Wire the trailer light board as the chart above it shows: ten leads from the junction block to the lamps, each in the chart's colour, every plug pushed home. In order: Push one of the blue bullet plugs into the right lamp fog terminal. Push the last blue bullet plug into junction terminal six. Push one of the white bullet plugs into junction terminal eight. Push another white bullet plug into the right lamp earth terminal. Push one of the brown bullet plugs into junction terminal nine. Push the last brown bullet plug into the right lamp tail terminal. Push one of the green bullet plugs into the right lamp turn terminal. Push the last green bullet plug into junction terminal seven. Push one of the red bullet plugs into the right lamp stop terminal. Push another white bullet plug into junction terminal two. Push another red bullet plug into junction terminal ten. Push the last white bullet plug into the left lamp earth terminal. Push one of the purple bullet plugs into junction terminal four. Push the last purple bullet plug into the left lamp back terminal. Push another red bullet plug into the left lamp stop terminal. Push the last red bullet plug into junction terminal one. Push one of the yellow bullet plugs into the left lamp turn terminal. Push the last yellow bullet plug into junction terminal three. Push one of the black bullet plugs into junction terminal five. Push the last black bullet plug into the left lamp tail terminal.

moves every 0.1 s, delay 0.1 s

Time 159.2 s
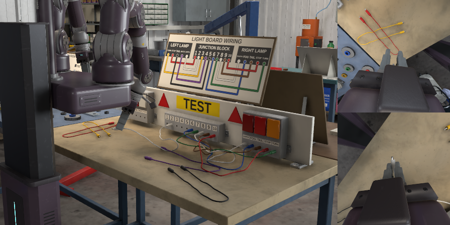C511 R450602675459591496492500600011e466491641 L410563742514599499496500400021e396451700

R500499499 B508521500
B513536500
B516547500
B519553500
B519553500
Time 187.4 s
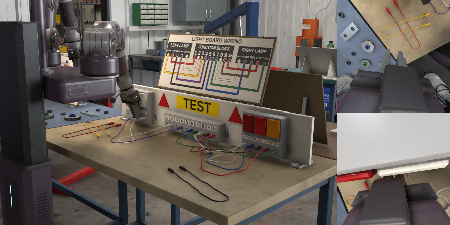C511 R461613775529592526568500427011e444514707 L394563777514599499496500400021e381451736

R510502508
R508503506
R506502504
R502500500
R499498496
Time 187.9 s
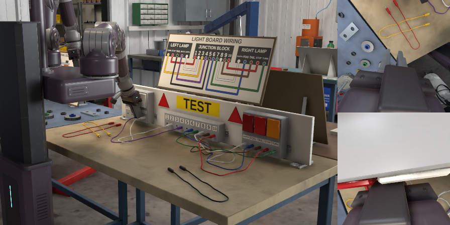C511 R462613776530591528568500427011e444516707 L394563777514599499496500400021e381451736

R498498496
hold
R498498496
hold
R498498496500500500513
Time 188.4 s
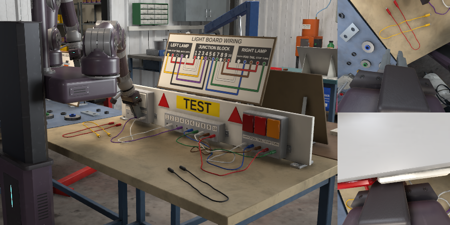C511 R462613776530591528568500427011e444514707 L395563778514599499496500400021e381451736

hold
hold
hold
hold
hold
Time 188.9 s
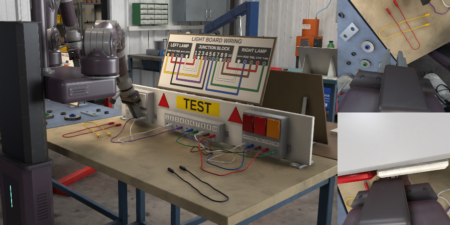C511 R462613775530591528568500427024e443514707 L394563778514599499496500400021e381451736

hold
hold
hold
hold
R500488491500500500497 L508506499501496502500
R501476483499500501500 L518515499502491504500
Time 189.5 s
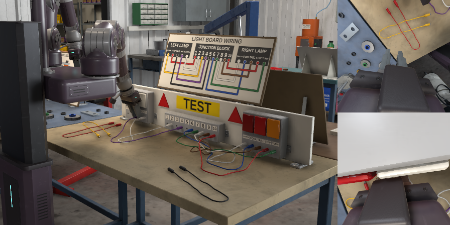C511 R462613775530591528568500427024e443514707 L395563778514599499496500400021e381451736

R507468469496500504500 L527522499504485505500
R514468455492500508500 L532526500506481504500
R520471447489500512500 L534528500508479501500
R524476444487500513500 L534529500509479498500
R525479443487501513500 L534528500508479494500
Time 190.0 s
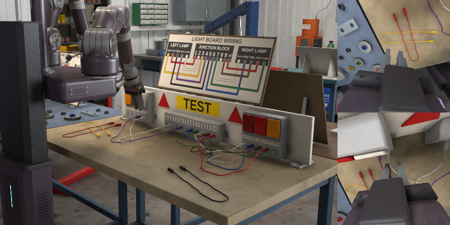C511 R467599758520596520568501427021e450491702 L408575778506599509523508403021e393457741

R525481443488500512500 L534528501508479491500
R526482443490499510500e518485488 L535530501507479488500e527525514
R526482443492497507500e526476476 L538531501505479486500
R527482442495494505500e524475472 L542534501503480484500
R527483442497492502500e521475470 L539536502502482484500
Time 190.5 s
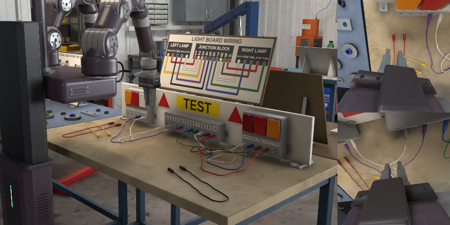C511 R482588726501600502570501429021e467472687 L429594780518595525562509422021e410474749

R526483443498490500500e518477468 L530530503502487488500
R526482443499488500500e517477467 L518520504501493493500
R526483442499487500500e516478465 L508511503501497496500
R526483443499486499500e514480465
R525483443499486499500e512482464 L500499499
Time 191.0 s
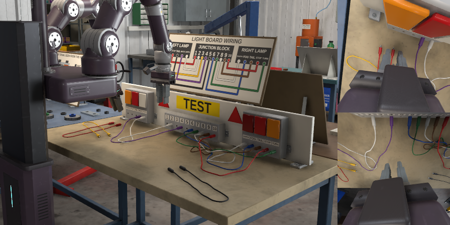C511 R496580697500600501584501445021e476460668 L440606782527591530575500434021e416485752

R526483443499485499500e511484463
R526484443500485499500e509487462
R526484444501485499500e507488461
R525483444502486498500e504489461
R525483445504486498500e503490461
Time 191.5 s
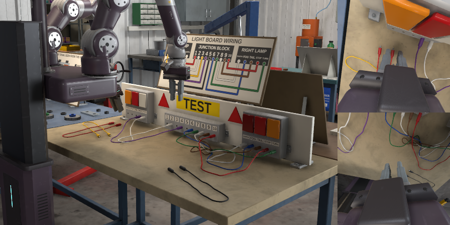C511 R508572671500600503594501467021e480453652 L441606782527591531575500434021e416485752

R524483445505485498500e503493462
R524484447505485498500e503496465
R519487457503487498500e502498473
R513491469502491499500e502500482
R507495484500495499500e502500491
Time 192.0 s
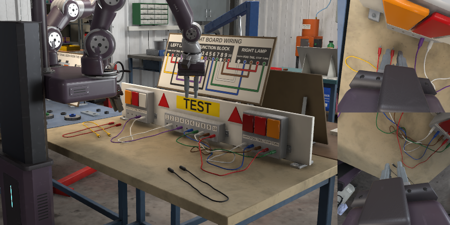C511 R520564645501599514600501492021e481450632 L441606781527591531575500434021e416485752

R502498494e501500498
Re501500500
R499499499500500500500
hold
hold
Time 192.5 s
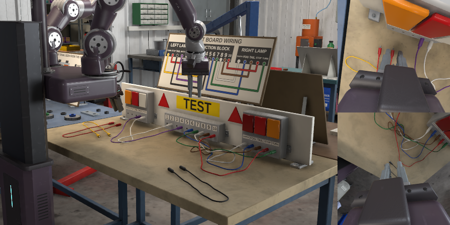C511 R522563641500599514600500496021e481450630 L441606782527591531575500434021e416485752

hold
R499499500
R498499501
R498499501 L499499501
hold
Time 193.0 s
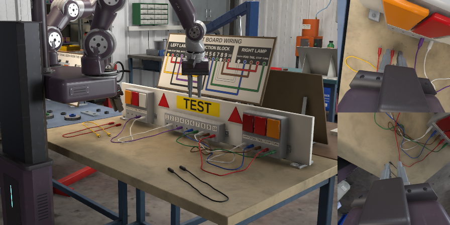C511 R522563641500599514600500496021e481450630 L441606782527591531575500434021e416485752

hold
L499499499
hold
L497506497
L495519493500499500500
L494530492500498500500
R499499500 L495534493
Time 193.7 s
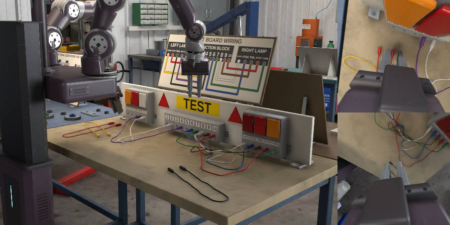C511 R522563641500599514600500496021e481450630 L440609781527591531575500434021e417489753

L497530496
L498522498
L498513499
L498507499
L499503499
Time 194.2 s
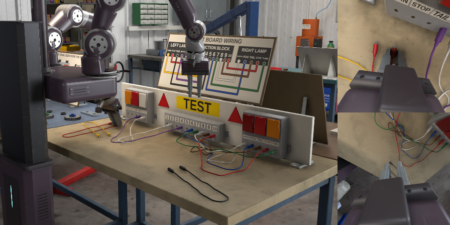C511 R522563641500599514600500496021e481450630 L439624779526591531576500435021e419502755

L499501499500500500479
hold
hold
hold
hold
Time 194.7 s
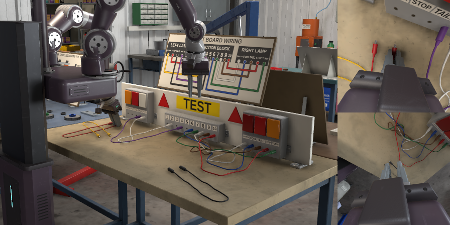C511 R522563641500599514600500496021e481450630 L439624779526591531576500435011e419502755

hold
L499489500
L499476500
L501462501
L504458501499502500500
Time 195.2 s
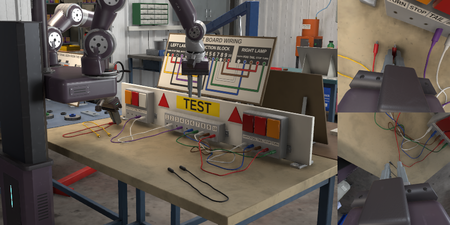C511 R522563641500599514600500496021e481450630 L439619779526591531576500435011e418498755

L514472505499507500500
L521493509500511500500
L520508511500508500500
L513513509
L506509505
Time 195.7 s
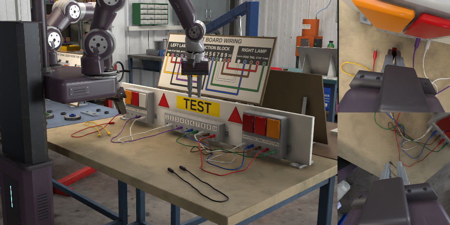C511 R522563641500599514600500496021e481450630 L446610782529592528568500427011e419490753

hold
hold
hold
hold
L499500500
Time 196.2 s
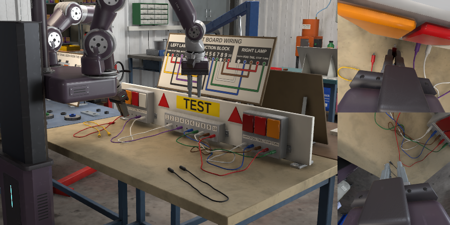C511 R522563641500599514600500496021e481450630 L448612783530591528568500427011e419492754

hold
hold
hold
hold
L503499504
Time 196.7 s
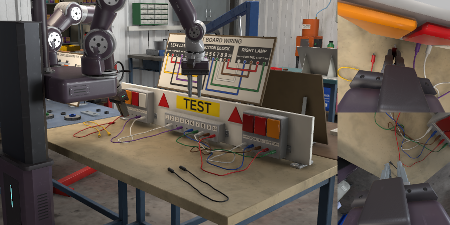C511 R522563641500599514600500496021e481450630 L448612783530591528568500427011e419492754

L506498508
L506498508
L506498507501500499500
L506499506
L507499507
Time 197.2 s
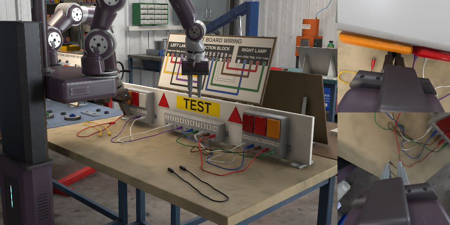C511 R522563641500599514600500496021e481450630 L451612787529592528568500427011e420494754

L508496509
L509494510
L509497510
L509501510
L509503510
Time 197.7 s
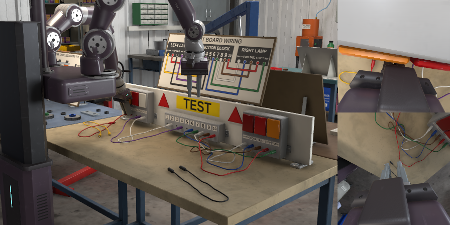C511 R522563641500599514600500496021e481450630 L452612787528592526568500427011e421494754

L508502509
L502498503
L498497499
L498497499
L498497499
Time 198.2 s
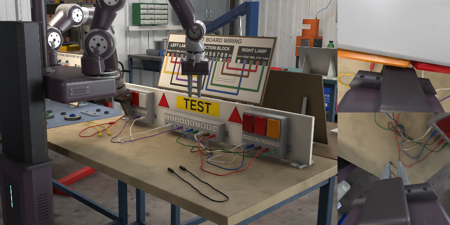C511 R522563641500599514600500496021e481450630 L452613788530591528568500427011e421494754

hold
hold
L498498499500500500510
hold
hold
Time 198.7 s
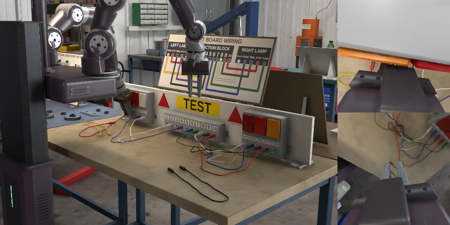C511 R522563641500599514600500496021e481450630 L452612788530591528568500427021e421494754

L499499499
L498497499
L494486496
L486475492
L470474490498502502500
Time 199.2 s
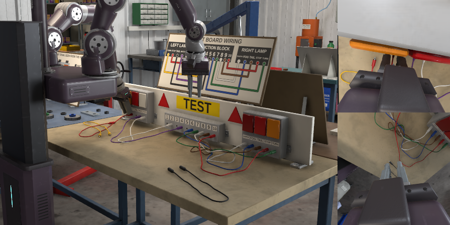C511 R522563641500599514600500496021e481450630 L449607786530591528568500427021e418488753

L457481490495504504500
L460490498494505506500
L470497508494505507500
L478502512494504507500
L484505512496503506500
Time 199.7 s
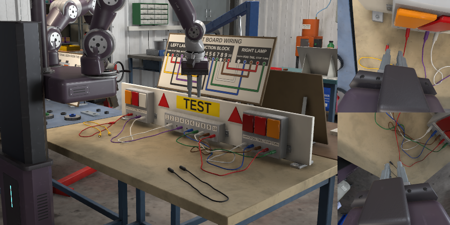C511 R522563641500599514600500496021e481450630 L433602786524595518562500422021e410481757

L492509510498502504500
L498512508
L500508504
hold
hold
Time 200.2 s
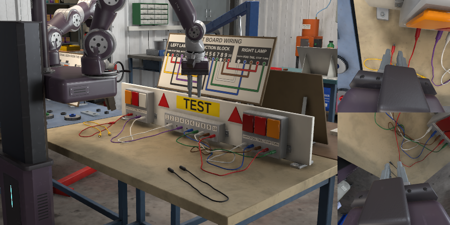C511 R522563641500599514600500496021e481450630 L431607791519597515560500420021e409484763

hold
hold
L497513497500501500500
L494526495
L494533495
L496532496500500500500
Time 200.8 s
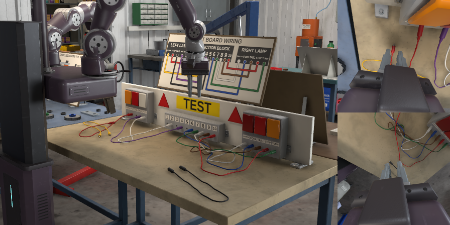C511 R522563641500599514600500496021e481450630 L430614790519597515560500420021e409493765

L498526498
L499518499
L499510499
L499505499500500500500
hold
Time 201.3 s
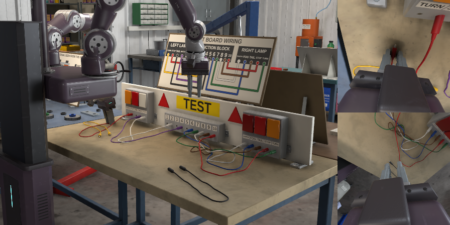C511 R522563641500599514600500496021e481450630 L429624789519597514560500420021e410501766

hold
hold
L499502500500500500479
hold
hold
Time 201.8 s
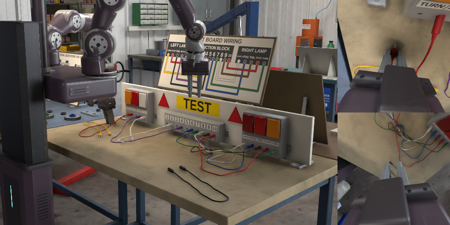C511 R522563641500599514600500496021e481450630 L429624789519597514560500420012e410501766

hold
hold
hold
L501487498
L505473494
L513461486
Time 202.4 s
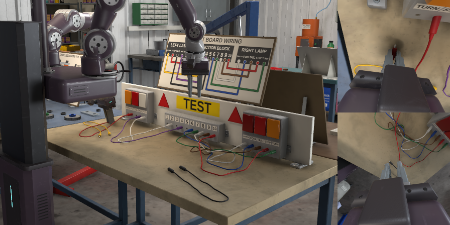C511 R522563642500599514600500496021e481450630 L430621789519597515560500420011e410500765

L522458476
L530463468499499500500
L535471462499498500500
L538480460500498500500
L538486458500498500500
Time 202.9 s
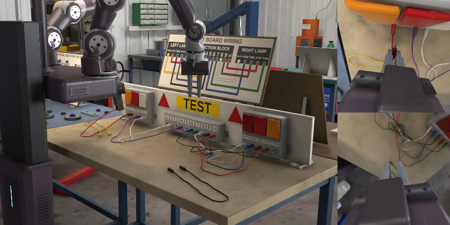C511 R522563641500599514600500496021e481450630 L446602773518597515562501421011e421480748

L539491457499498499500
L540495456499498499500
L540500456500498499500
L540504457500498500500
L541508459499498500500
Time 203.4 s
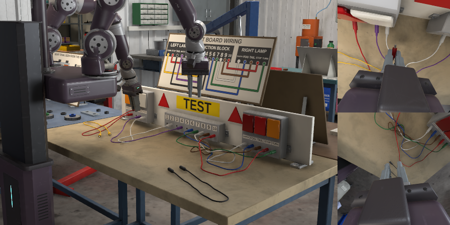C511 R522563641500599514600500496021e481450630 L466600753518597516565501424011e427482730

L542511461499498499500
L543517467500498499500
L542522474500498499500
L532522485
L519518496
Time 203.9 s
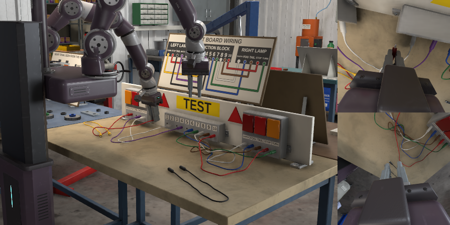C511 R522563641500599514600500496021e481450630 L488609736517597517568501426011e439494716

L508510501
L502503501
hold
hold
hold
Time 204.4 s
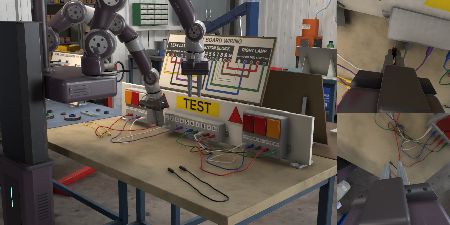C511 R522563641500599514600500496021e481450630 L492613736518597516568500426011e442501716

hold
hold
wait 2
L502498503
L506498506
L506498507
